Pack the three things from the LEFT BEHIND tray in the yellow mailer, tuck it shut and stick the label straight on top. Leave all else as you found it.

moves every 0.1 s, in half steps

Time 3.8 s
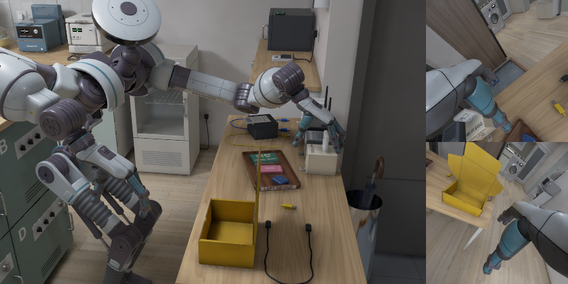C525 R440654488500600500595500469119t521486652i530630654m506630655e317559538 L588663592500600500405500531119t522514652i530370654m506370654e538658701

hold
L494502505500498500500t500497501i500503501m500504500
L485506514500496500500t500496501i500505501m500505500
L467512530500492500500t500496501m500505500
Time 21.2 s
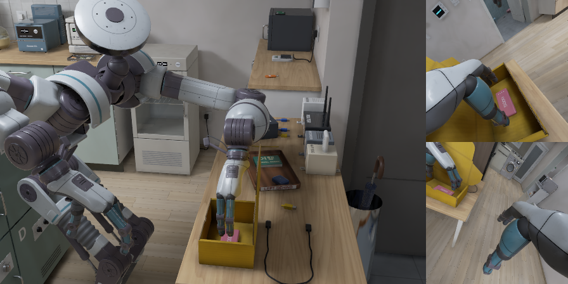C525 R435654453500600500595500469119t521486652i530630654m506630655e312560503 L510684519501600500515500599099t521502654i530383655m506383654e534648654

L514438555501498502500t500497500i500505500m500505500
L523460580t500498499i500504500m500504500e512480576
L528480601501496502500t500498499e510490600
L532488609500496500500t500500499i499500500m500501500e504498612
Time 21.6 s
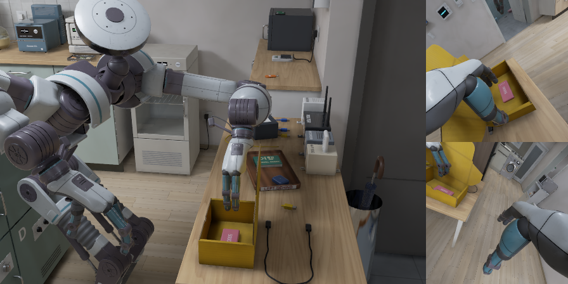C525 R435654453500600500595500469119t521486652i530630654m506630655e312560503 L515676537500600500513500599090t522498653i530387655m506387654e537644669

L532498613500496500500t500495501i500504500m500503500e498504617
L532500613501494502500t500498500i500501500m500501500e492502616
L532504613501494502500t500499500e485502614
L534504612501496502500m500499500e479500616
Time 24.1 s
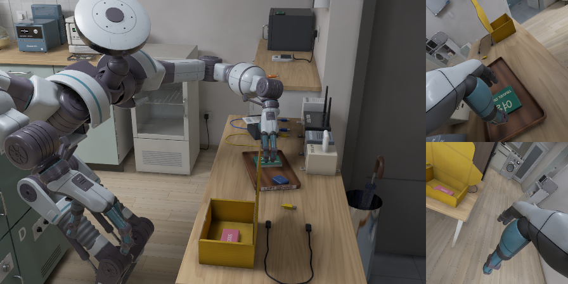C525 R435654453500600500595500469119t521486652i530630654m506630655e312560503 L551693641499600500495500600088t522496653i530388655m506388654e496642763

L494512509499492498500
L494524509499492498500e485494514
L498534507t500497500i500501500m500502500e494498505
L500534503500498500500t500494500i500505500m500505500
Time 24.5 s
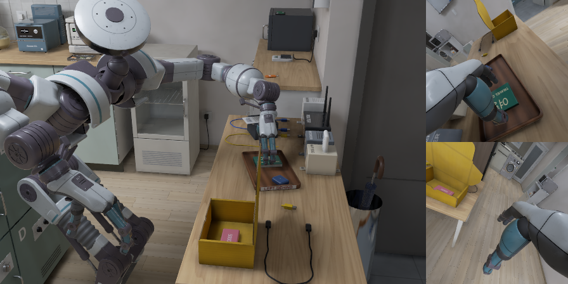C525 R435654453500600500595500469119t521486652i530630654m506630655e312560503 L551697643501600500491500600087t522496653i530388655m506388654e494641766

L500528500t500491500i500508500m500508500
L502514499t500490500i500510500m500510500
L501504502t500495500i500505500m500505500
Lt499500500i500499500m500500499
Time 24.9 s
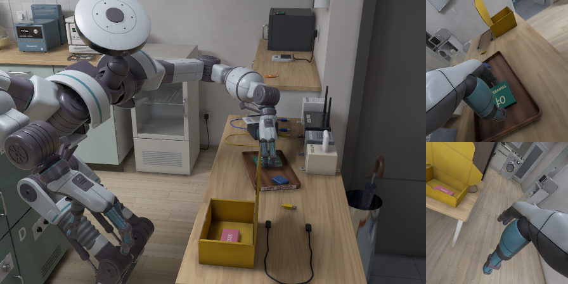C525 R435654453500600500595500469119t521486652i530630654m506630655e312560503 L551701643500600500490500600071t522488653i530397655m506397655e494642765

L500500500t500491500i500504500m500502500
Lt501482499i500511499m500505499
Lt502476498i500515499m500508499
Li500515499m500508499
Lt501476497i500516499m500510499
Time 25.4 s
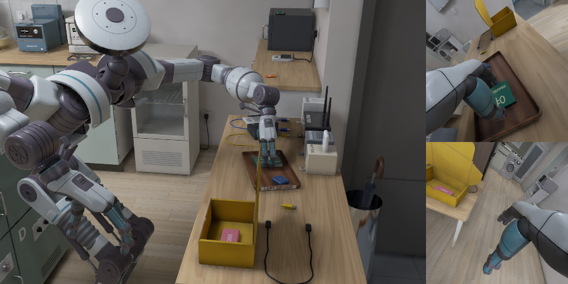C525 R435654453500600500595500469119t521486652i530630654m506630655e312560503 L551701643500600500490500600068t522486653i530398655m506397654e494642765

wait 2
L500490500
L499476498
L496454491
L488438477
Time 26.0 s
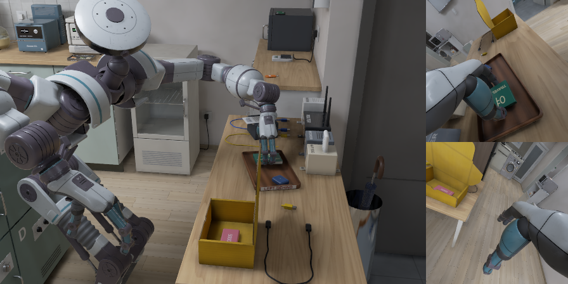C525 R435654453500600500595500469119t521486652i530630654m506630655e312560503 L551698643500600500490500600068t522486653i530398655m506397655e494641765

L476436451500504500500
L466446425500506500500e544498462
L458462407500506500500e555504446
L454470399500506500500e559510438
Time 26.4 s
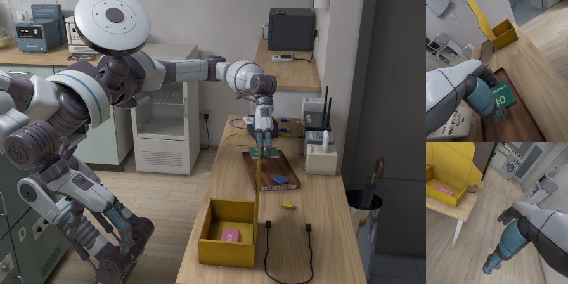C525 R435654453500600500595500469119t521486652i530630654m506630655e312560503 L545686631501600500493500600068t522486653i530398655m506397655e502641758

L454476395500508500500e563514428
L452480396500508500500e562512423
L452480396500508500500e560510420
L451482394498506501500e558510411
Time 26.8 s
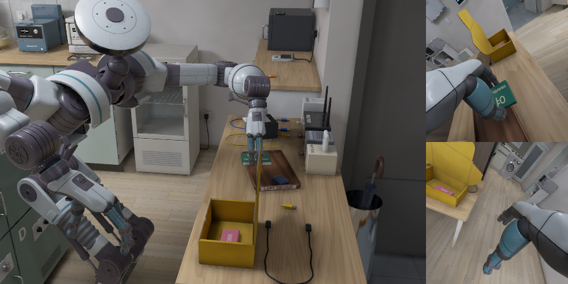C525 R435654453500600500595500469119t521486652i530630654m506630655e313559503 L534681607500600500499500600068t522486653i530398655m506397655e515643742

L452484393498506501500e556508405
L454486395500508500500e554504399
L454486395499508498500
L454486392497506500500
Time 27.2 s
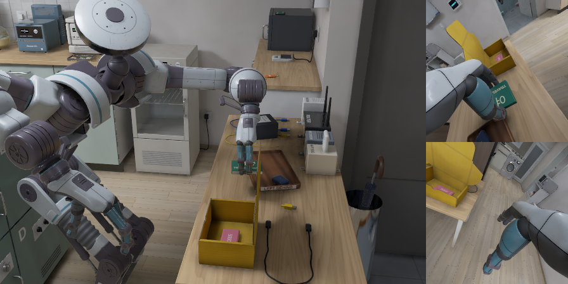C525 R435654453500600500595500469119t521486652i530630654m506630655e313559503 L524678584500600500504500600068t522486653i530398655m506397655e527644721

L458488391498506501500
L463488390500508500500e536496385
L467488390499508498500e530492383
L473488388499506498500e522492383
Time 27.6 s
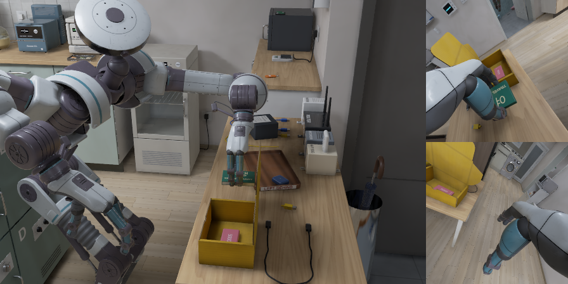C525 R435654453500600500595500469119t521486652i530630654m506630655e313559503 L517675561500600500509499600068t522486653i530398655m506397655e535644696

L478488387497506500500e516494381
L480488387497506500500e510494383
L483494388499506498500e504494385
L484498389499504498500e498494387
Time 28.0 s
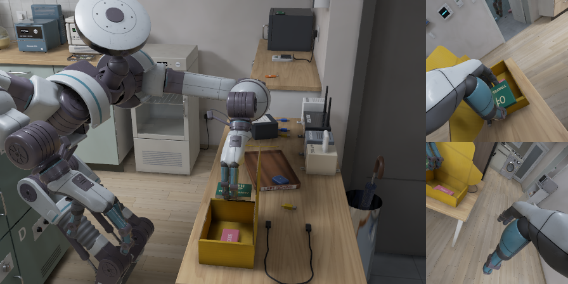C525 R435654453500600500595500469119t521486652i530630654m506630655e313559503 L513673540500600500513500599068t522486653i530398655m506397655e537643671

L486510401e494500405
L489522416e491506424
L494530445497500500500
L498532471
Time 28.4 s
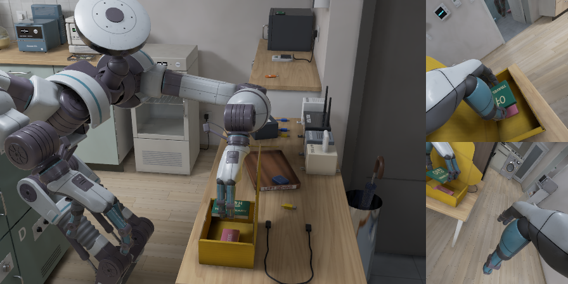C525 R435654453500600500595500469119t521486652i530630654m506630655e312559503 L510676520500600501514499599068t522486653i530398655m506397655e535643654

L503522490
hold
hold
hold
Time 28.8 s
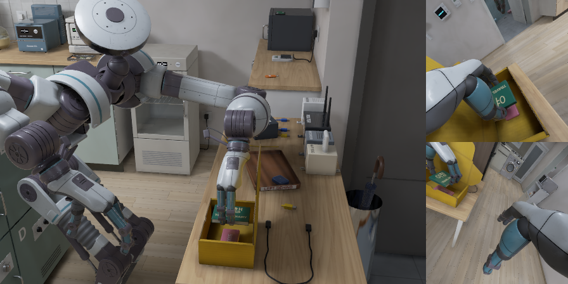C525 R435654453500600500595500469119t521486652i530630654m506630655e312559503 L510680518500600500514500599068t522486653i530398655m506397655e535645653

hold
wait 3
L500500503
hold
hold
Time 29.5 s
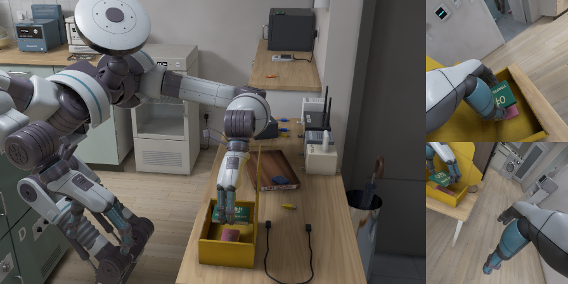C525 R435654453500600500595500469119t521486652i530630654m506630655e312560503 L510680519500600500514500599068t522486653i530398655m506397655e535645654

hold
L502514499
L503532498501502502500
L505554496
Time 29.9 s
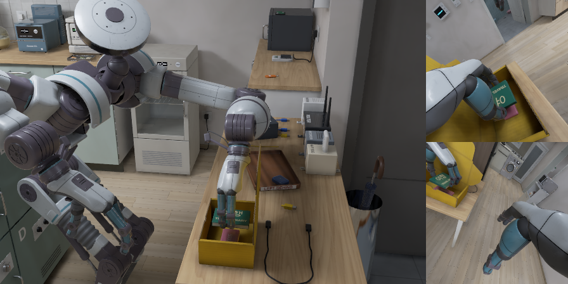C525 R435654453500600500595500469119t521486652i530630654m506630655e312560503 L510683518500600500515500599068t522486653i530398655m506397655e534647654

L506568498
L504566499
L501552502t502481498i499512499m500507499e495522504
L500530500t500494500i500504500m500502500
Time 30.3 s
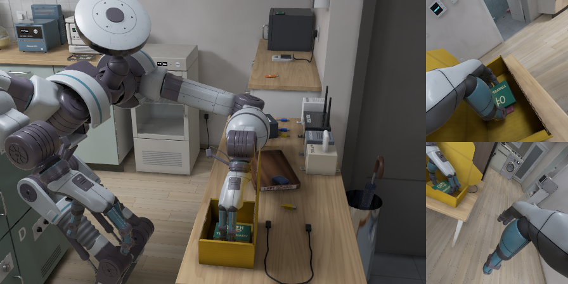C525 R435654453500600500595500469119t521486652i530630654m506630655e312560503 L511697518500600500515500599069t522486653i530397655m506397655e533654654

L498518501t500501500i500499500m500499500
hold
L500502500i500499500m500499500
Lt500501500i500499500m500499500
Lt500502500i500497500m500497500
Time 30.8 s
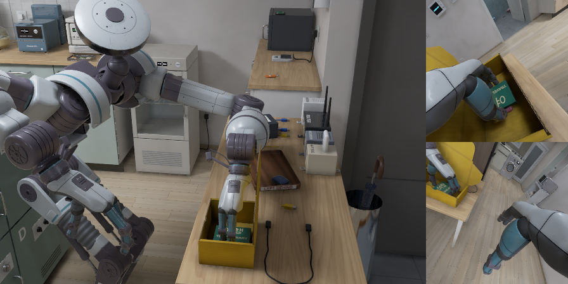C525 R435654453500600500595500469119t521486652i530630654m506630655e312560503 L511698518500600500515500599073t522489653i530395655m506395655e533655655

Lt500507500i500493500m500494500
Li500495500m500495500
Lt500504500
L500496500
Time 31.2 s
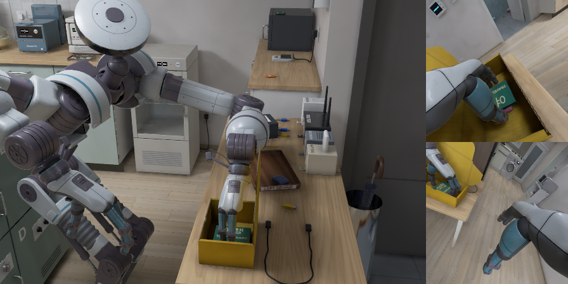C525 R435654453500600500595500469119t521486652i530630654m506630655e312560503 L511698518500600500515500599085t522495653i530390655m506390655e533655655

L500486500
L500470500t500499500
L498446501
L498426507i500501500m500502500
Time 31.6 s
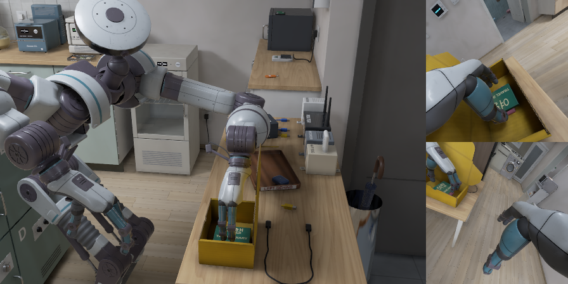C525 R435654453500600500595500469119t521486652i530630654m506630655e312560503 L511692518500600500515500599084t522494653i530390655m506390655e533652654

L495420524502498499500t500496500i500504500m500505500e512452513
L495428544502492499500t500492500i500508500m500508500e515454536
L498450567500478500500t500490500i500510500m500510500e514468562
L500470583501462502500t500491500i500504500m500505500
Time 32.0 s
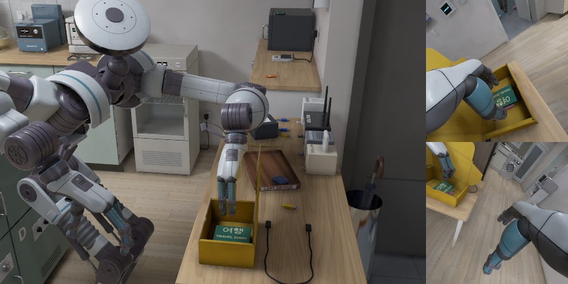C525 R435654453500600500595500469119t521486652i530630654m506630655e312560503 L510677529500600500504500600066t522486653i530399655m506399655e536644661

L501482592501450502500t500497500i500504500m500505500
L502490593500446500500t500498500i500504500
L505498596500444500500i500502500m500501500
L508500597501442502500t500491499i500506499m500504499
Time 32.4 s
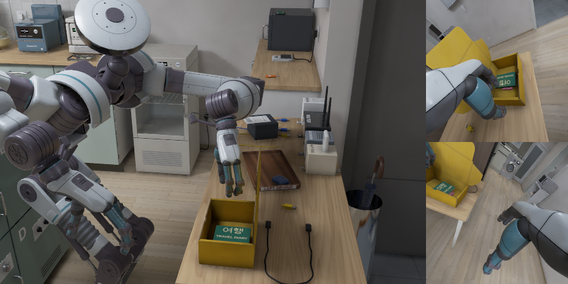C525 R435654453500600500595500469119t521486652i530630654m506630655e312560503 L511675549500600499465501594060t522482653i530402655m506402655e537643679

L513502598503442500500t499499500i500501500m500501500e496492568
L518506597503442500500e494490562
L528508591503442500500t500503500e492494556
L540508583503444500500t500501500m500499500e492500549
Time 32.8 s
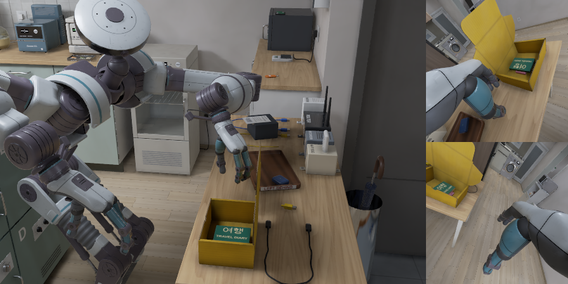C525 R435654453500600500595500469119t521486652i530630654m506630655e312560503 L514675566499600499433500574057t521481653i530403655m506404655e535642694

L554510575503444500500e491502542
L566512568504442499500e494500532
L576512561504442499500e495498524
L580514557503442500500e494500519
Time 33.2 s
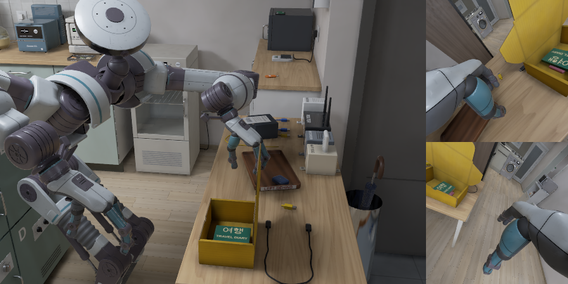C525 R435654453500600500595500469119t521486652i530630654m506630655e312560503 L529677582499600499407500536058t521481653i530403655m506403655e534642702

L584516555503442500500e495504516
L587518552502442499500e497500512
L584520549503442498500e503470508
L582522546504442499500e508440504
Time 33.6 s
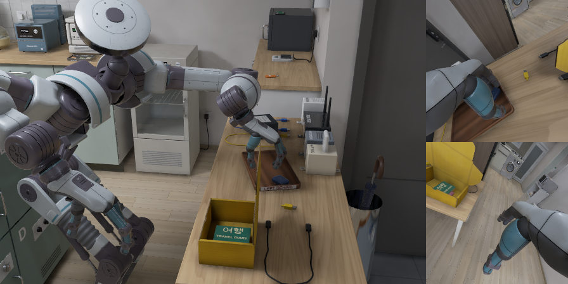C525 R435654453500600500595500469119t521486652i530630654m506630655e312560503 L546681593500600499400500495058t521481653i530403655m506403655e533641706

L577524542503442500500e509430498
L570532540503444500500e508442487
L557540532502448499500e508454484
L542544523502454499500e508462471
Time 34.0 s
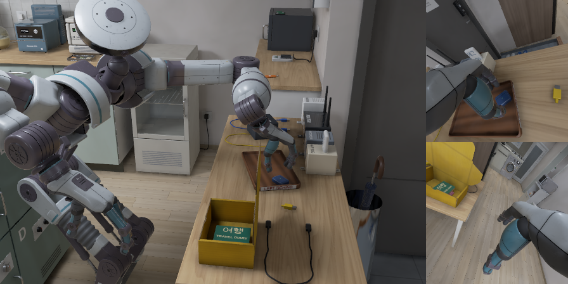C525 R435654453500600500595500469119t521486652i530630654m506630655e312559503 L560688601499600499410499457058t521481653i530403655m506403655e534629705

L524538512502468499500e507472472
L511524504502484499500e504484482
L503514500e502492493
hold
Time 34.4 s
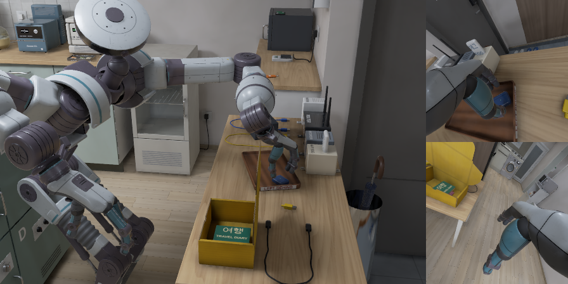C525 R435654453500600500595500469119t521486652i530630654m506630655e312559503 L562693602500600500415500447058t521481653i530403655m506403655e535625701

hold
hold
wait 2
L499500498
hold
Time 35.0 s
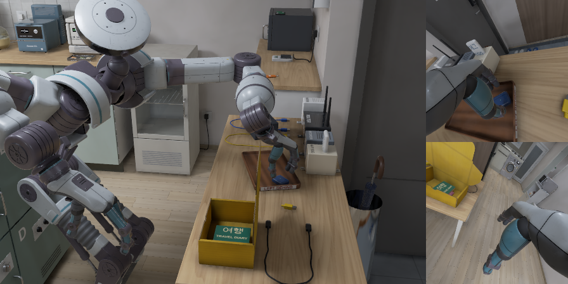C525 R435654453500600500595500469119t521486652i530630654m506630655e312560503 L562693602500600500415500447058t521481653i530403655m506403655e535625701

hold
hold
L500508500500498500500e500496497
L500518500e501490492
L499530498500498500500e502486496
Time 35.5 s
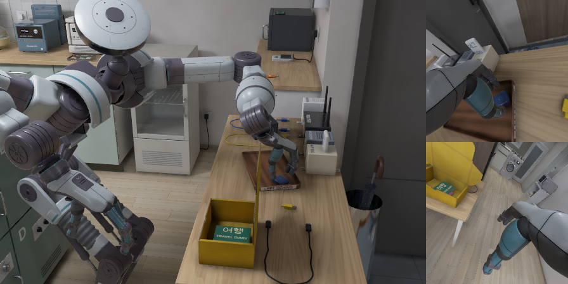C525 R435654453500600500595500469119t521486652i530630654m506630655e312559503 L562696602500600500415500447058t521481653i530403655m506403655e535624700

L500536500498498501500t500498500i500502500m500502500e501496492
L500530500t500494500i500506500m500506500
L500518500t500491500i500509500m500509500
L500510500t500489500i500510500m500510500
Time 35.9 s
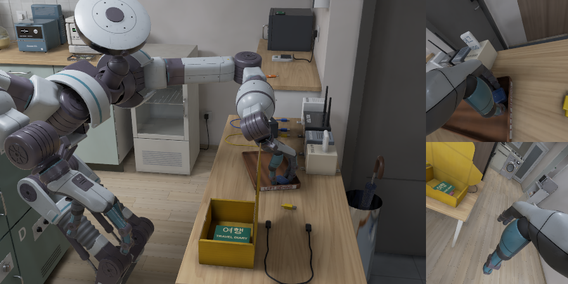C525 R435654453500600500595500469119t521486652i530630654m506630655e312559503 L562701602499600500416499446044t521475653i530411655m506410655e536624699

L500504500t500491500i500506500m500505500
Lt500501500i500501500m500501500
Lt501492498i500506498m500503498
Lt501483496i500512497m500506498
Lt502477494i500515496m500507497
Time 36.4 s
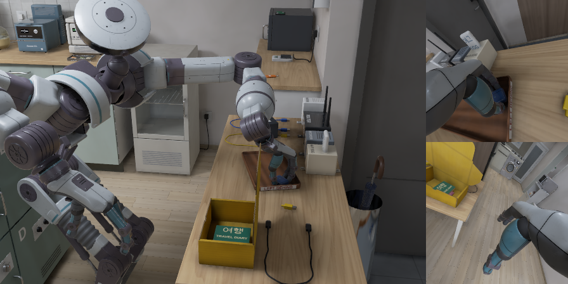C525 R435654453500600500595500469119t521486652i530630654m506630655e312559503 L561701602499600500416499446040t521473653i530413655m506412654e536624699

hold
Lt502477494i500516496m501509498
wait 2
L500488500
L499474498
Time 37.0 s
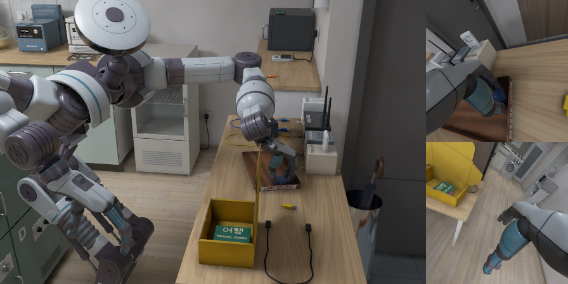C525 R435654453500600500595500469119t521486652i530630654m506630655e312559503 L561701602499600500416499446038t522472653i531414654m506413655e536624699

L492454496499506498500
L482442489500516500500e498466504
L466442478502532499500e497460510
L453450468502548499500e496464511
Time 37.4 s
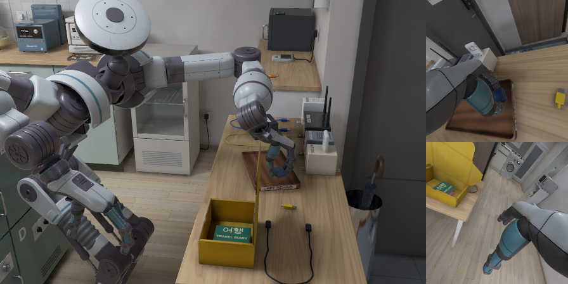C525 R435654453500600500595500469119t521486652i530630654m506630655e312560503 L558690599500600500410500456038t522472653i531414654m506413655e535618701

L441462462500556500500e495472516
L436468458498556501500e495478514
L431474454498558501500e496484505
L427476450500558500500e499484498
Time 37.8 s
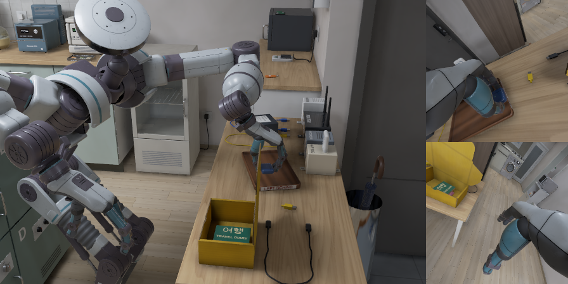C525 R435654453500600500595500469119t521486652i530630654m506630655e312560503 L545683591500600500400500496038t522472653i531414654m506413655e534613703

L425480446500558500500e501488494
L425476444498558501500e501488494
L425482444500558503500e502488489
L428482441498558501500e502490483
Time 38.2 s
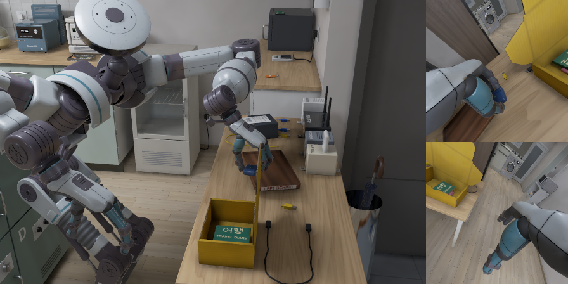C525 R435654453500600500595500469119t521486652i530630654m506630655e312559503 L529678579501600500407500537038t522472653i531414654m506413655e535610700

L433486438498558501500e504496479
L440488430500558503500e506498468
L451484422500558503500e507492462
L462484416498558501500e507494460
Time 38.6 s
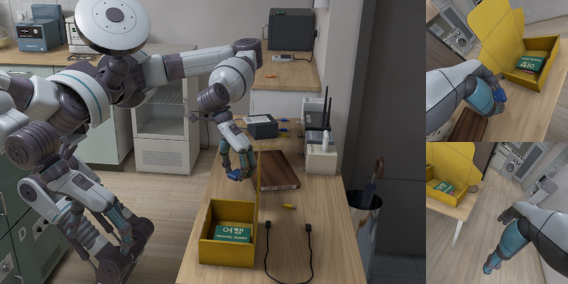C525 R435654453500600500595500469119t521486652i530630654m506630655e312559503 L518675567501600501426500568038t522472653i531414654m506413655e536608693

L474486412497558502500e506500451
L480490407497558502500e508508447
L488492404497558502500e506506438
L491494404498558501500
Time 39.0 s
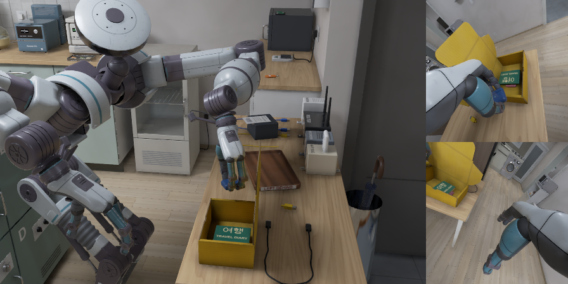C525 R435654453500600500595500469119t521486652i530630654m506630655e312560503 L512673549500600500461500592038t522472653i531414654m506413655e537608681

L494492405498558501500
L493500408498556501500
L497508412497548502500e500530423
L496518421497536502500
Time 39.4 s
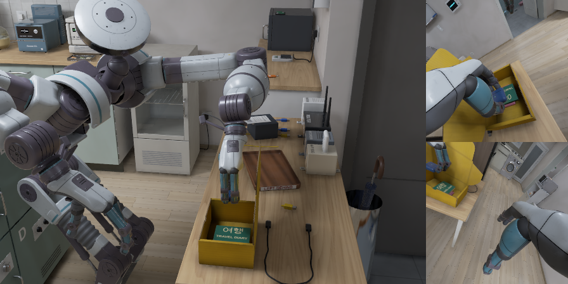C525 R435654453500600500595500469119t521486652i530630654m506630655e313559503 L511672530500600501501499600038t522472653i531414654m506413655e537612664

L497528440498520501500
L497534460499508498500
L500524480
L500512493t503477494i499516496
